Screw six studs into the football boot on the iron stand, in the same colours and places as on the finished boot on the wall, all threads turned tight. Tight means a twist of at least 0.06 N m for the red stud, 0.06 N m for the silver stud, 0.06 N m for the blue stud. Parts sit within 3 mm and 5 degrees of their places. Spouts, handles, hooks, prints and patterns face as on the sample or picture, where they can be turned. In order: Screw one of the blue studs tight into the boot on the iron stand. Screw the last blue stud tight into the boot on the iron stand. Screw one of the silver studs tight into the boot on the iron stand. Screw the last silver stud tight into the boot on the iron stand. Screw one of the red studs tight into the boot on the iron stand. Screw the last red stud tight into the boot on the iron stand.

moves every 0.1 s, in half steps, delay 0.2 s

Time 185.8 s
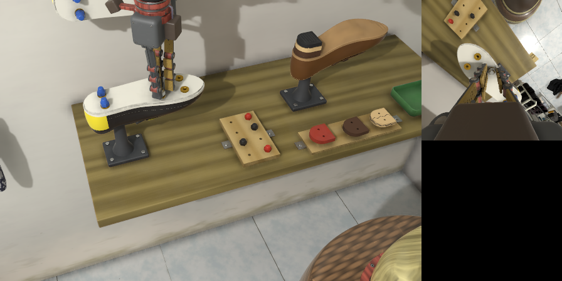C547 R479653424501600500468500405023e536524359

R502496498500392500500
R502496498500384500500
R504496499500382500500
R504496499500382502500
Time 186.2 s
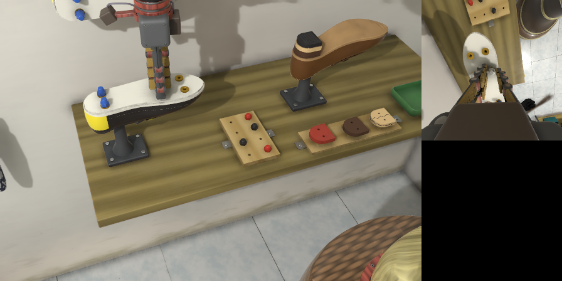C547 R479653424501600500523500403023e536524359

R504496499500382502500
R502496500502382500500
R502498500502382500500
R502498498502382500500
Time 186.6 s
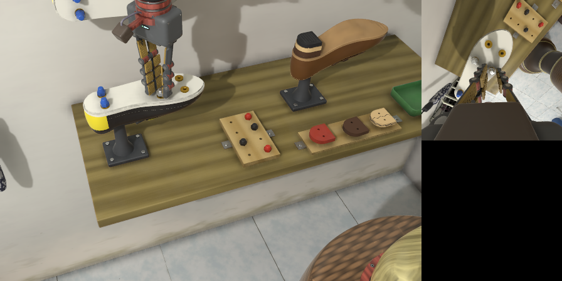C547 R479653424500600500588500452023e537523359

R502496498500382500500
R504496499500382500500
R504496499500382500500
R504498499502382500500
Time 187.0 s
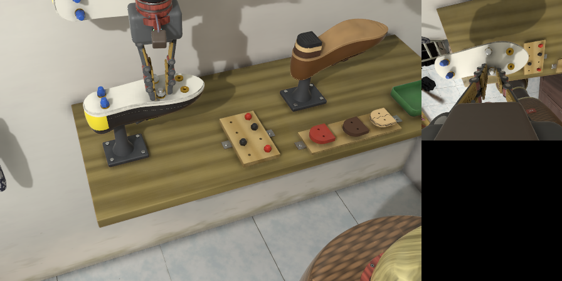C547 R479653424499600500591501542023e537523359

R502496498502382500500
R502496498502382500500
R502496500502380498500
R502496500502380498500
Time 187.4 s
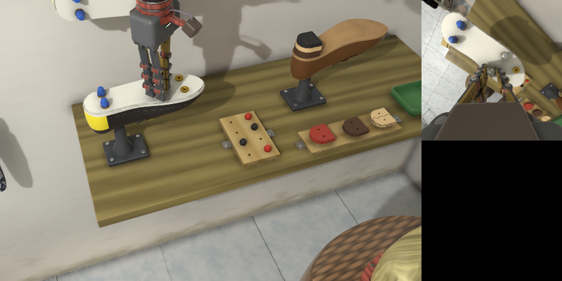C547 R479653424499600500530501595023e537523359

R502496498500382500500
R502496498500382500500
R504496499500382500500
R502496498502382500500
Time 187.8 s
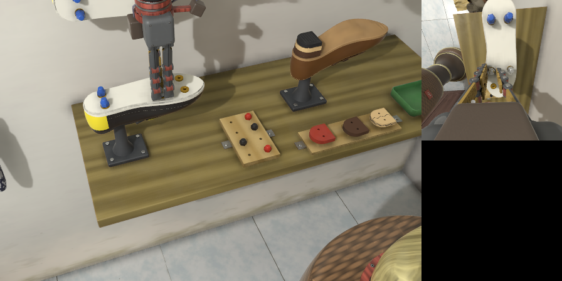C547 R479653424500600499449501586023e537524359

R502496498500386500500
R502498498500402500500
R502498498500426500500
R502496498502460500500
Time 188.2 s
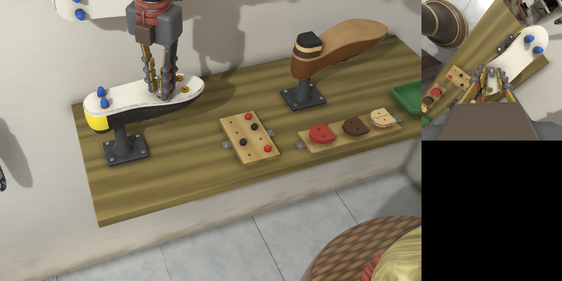C547 R479653424500600499405501531023e536524359

hold
R504496499500498500500
hold
hold
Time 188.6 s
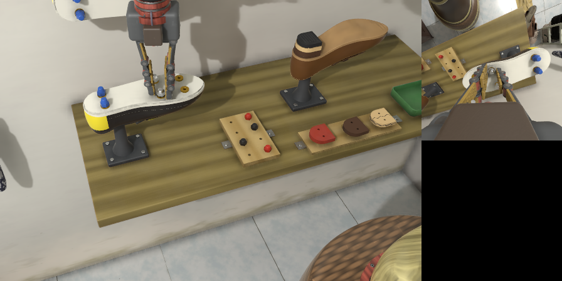C547 R479653424501600500400501497023e536524359

R502496500500500502489
R502496498
hold
hold
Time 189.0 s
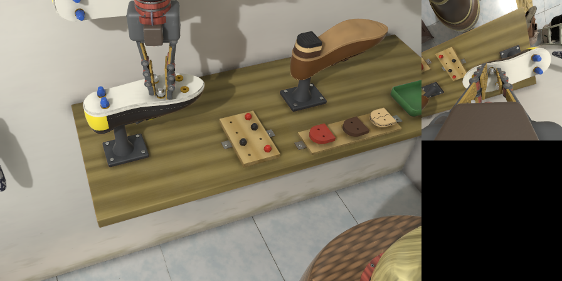C547 R479653424501600500400500496023e536524359

hold
hold
hold
R504496499500502500496
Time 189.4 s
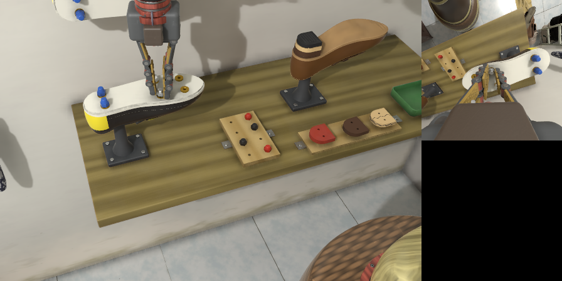C547 R479653424500600499400500496015e537524359

R504496499500508500500
R504496499500530500500
R504496499500558500500
R504496499500588500500
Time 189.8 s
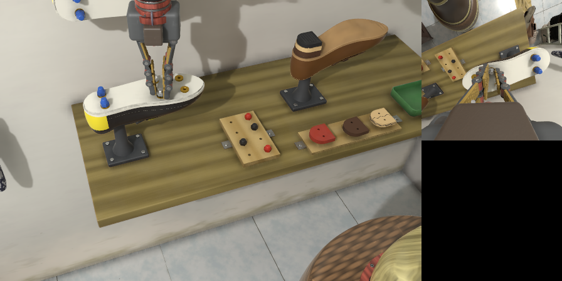C547 R479653424500600499400500500015e537523359

R504496499498608500500
R504496499498616500500
R504496499498618500500
R505496497500620500500
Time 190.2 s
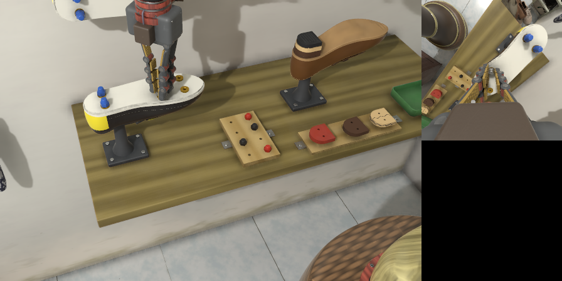C547 R479653424500600500414500551015e537523359

R505496497500620500500
R505496497498620500500
R505496497498620500500
R505496497498620500500
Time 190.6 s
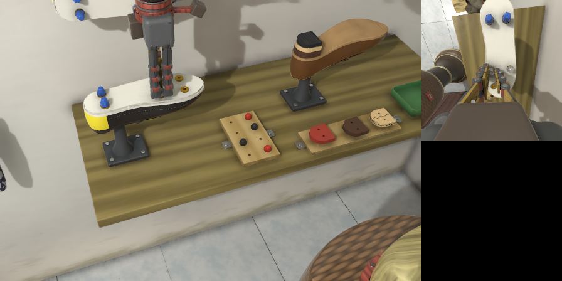C547 R479653424499600500490499600015e537523359

R503496496498618502500
R503496496498618502500
R503496496498620502500
R503496496498620500500
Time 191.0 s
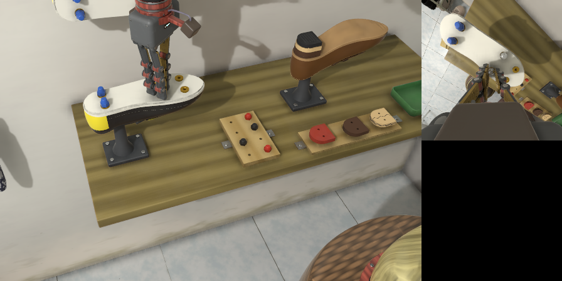C547 R479653424500600500559500581015e537523359

R503496496498618502500
R501496496500618502500
R500496498500620502500
R500496498500618500500
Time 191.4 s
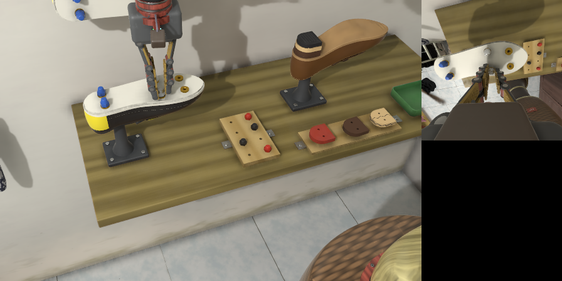C547 R479653424500600500599500510015e537523359

R500496498498618502500
R500496498500618502500
R502496498500618502500
R502496500500618500500
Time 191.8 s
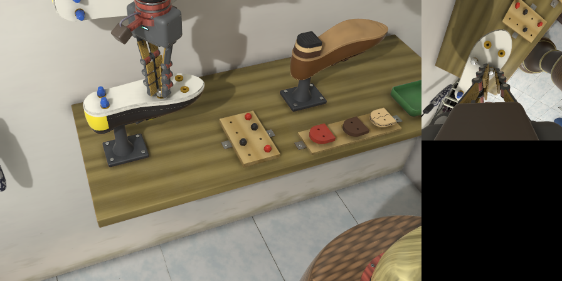C547 R479653424501600500574500433015e536523359

R502496500500614502500
R502496500500598502500
R502496500500574500500
R502496500500542500500
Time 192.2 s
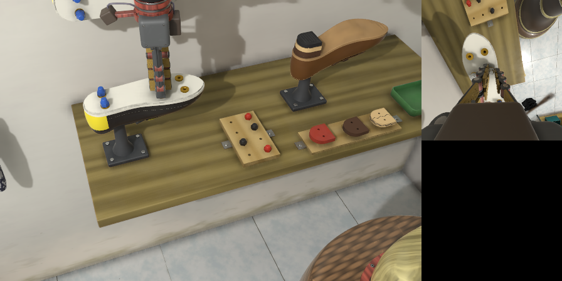C547 R479653424501600500501500400015e536523359

hold
hold
R504496501500500500510
R504496501502500500508
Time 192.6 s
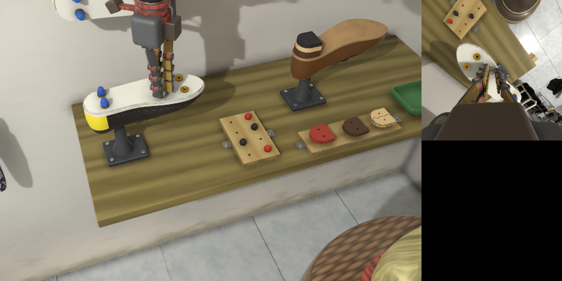C547 R479653424501600500467500406015e536524359

hold
hold
R502496498500498500500
R502498498
hold
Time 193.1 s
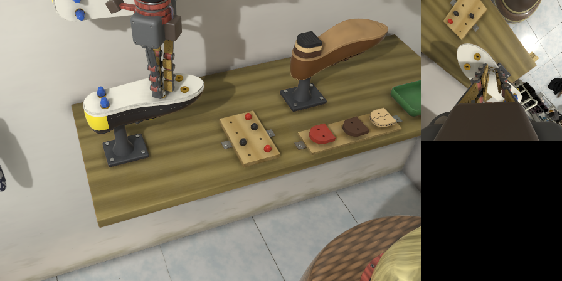C547 R479653424500600500466501406021e536523359

R502496498500478500500
R502496498500444500500
R502496498500412500500
R504498499500394500500
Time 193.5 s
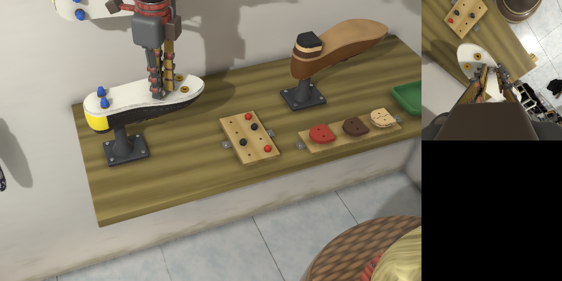C547 R479653424501600500477500403023e536524359

R504496499500384500500
R504496499502382500500
R502496498502382500500
R502496498500382500500
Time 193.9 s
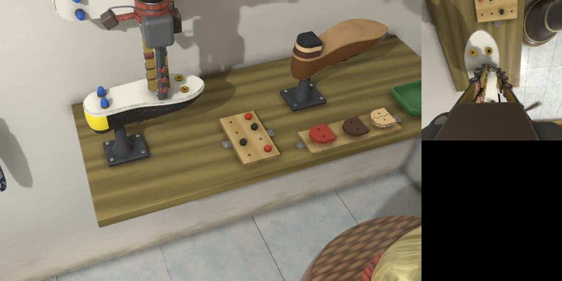C547 R479653424501600500540500408023e536524359

R502496498500382500500
R502498500500382500500
R504498499500382500500
R504496499500382500500
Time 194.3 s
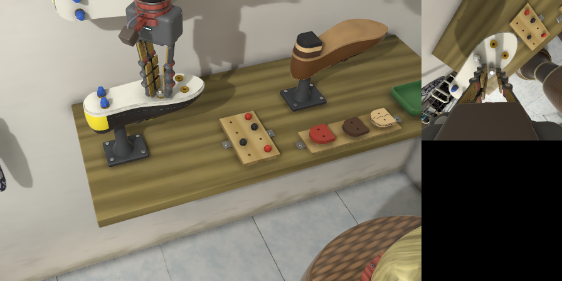C547 R479653424500600500595500468023e537523359

R502496498502382500500
R502496498502382500500
R502496498502382500500
R504496499500382500500
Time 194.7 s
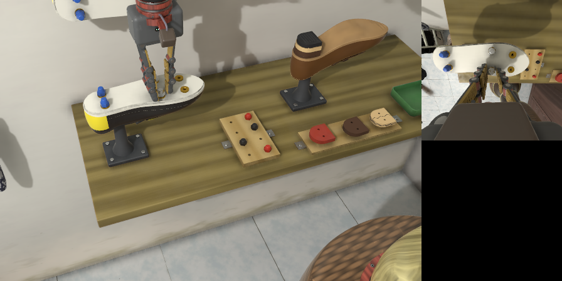C547 R479653424499600500582500557023e537523359

R504496501500382498500
R502498500500382498500
R502496498502382500500
R502496498502382502500
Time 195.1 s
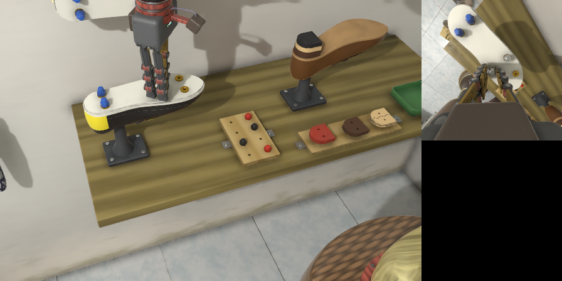C547 R479653424500600499523501597023e537523359

R504496499502382500500
R502496498500382500500
R502498498500388500500
R502496500500400500500
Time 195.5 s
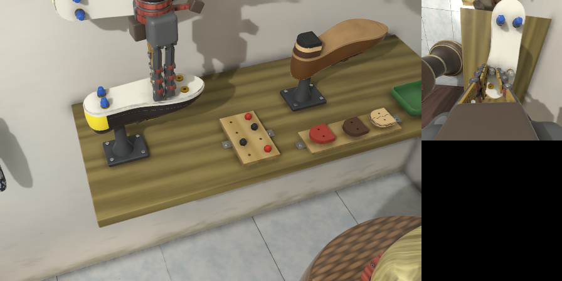C547 R479653424500600500443500582023e537523359

R504496499502430500500
R502496498502466500500
hold
hold
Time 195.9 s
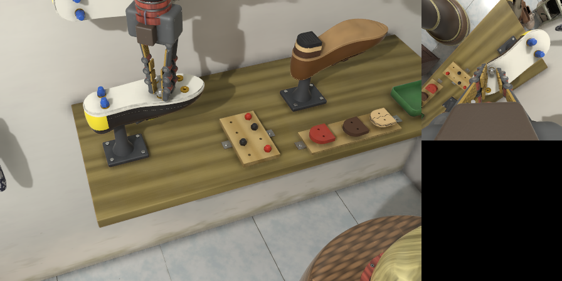C547 R479653424500600499404500528023e537524359

R502496500500500500487
hold
hold
hold
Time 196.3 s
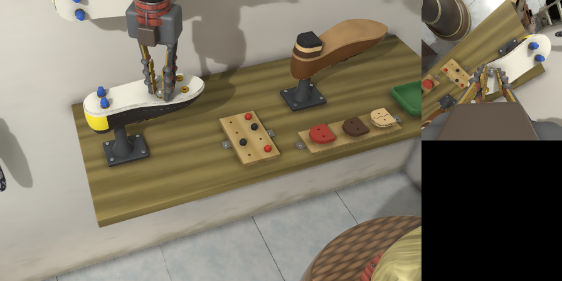C547 R479653424500600500403500524023e536524359

hold
hold
hold
R504496499500500500494
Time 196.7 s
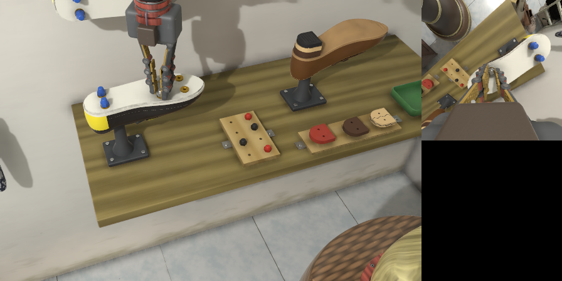C547 R479653424500600500403500524015e536524359

R504496499500500500504
R505496497500522500500
R505496497500558500500
R505496497498588500500
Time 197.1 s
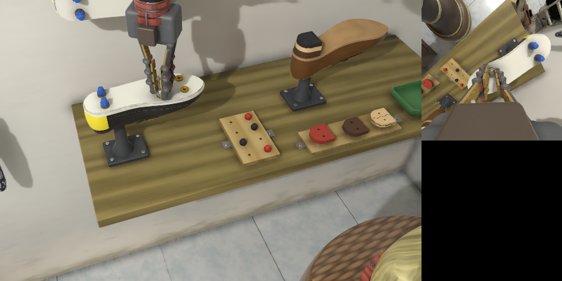C547 R479653424500600500403500524014e536524359

R505496497498608502500
R503496496498616502500
R503496496498618500500
R503496496498618500500
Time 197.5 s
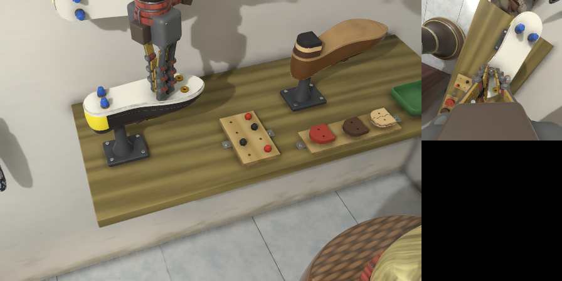C547 R479653424500600500429500570014e537523359

R503496496498620500500
R503496496498620500500
R503496496498620502500
R503496496500620502500
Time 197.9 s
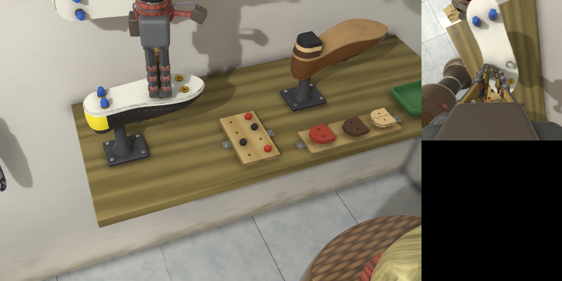C547 R479653424500600500504500600014e537523359

R502496498500620502500
R502496498498618502500
R502496498498618502500
R502496498498618502500
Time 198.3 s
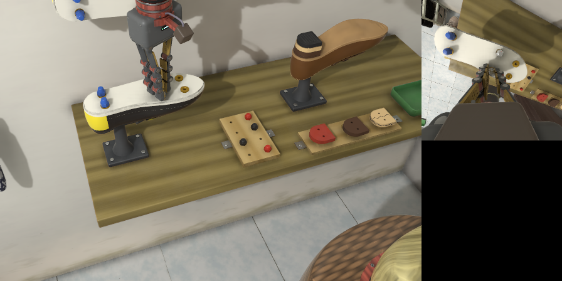C547 R479653424500600501583500555014e537523359

R502496498500618502500
R502496498500618502500
R502496498500618502500
R502496498500618502500
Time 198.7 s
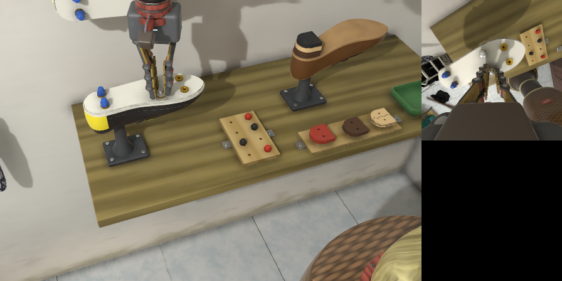C547 R479653424500600500599500486014e537523359

R502496498500618502500
R502496498500612502500
R502496498500602500500
R502496498500590500500
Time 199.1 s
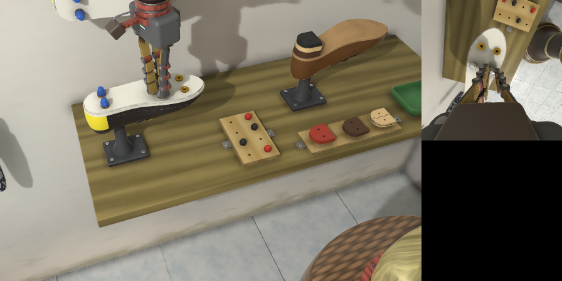C547 R479653424500600501547500412014e537523359

R502496498500580502500
R504496499500568502500
R504496499500556500500
R504496499498538500500
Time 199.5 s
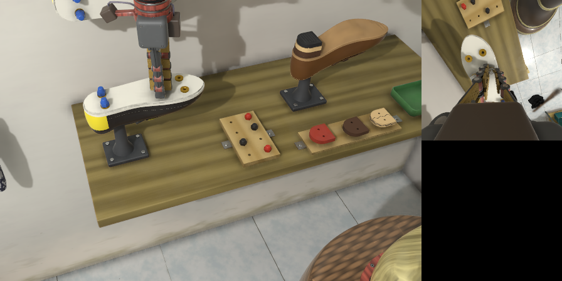C547 R479653424501600501494501400014e536523359

hold
R504496499500506500500
hold
hold
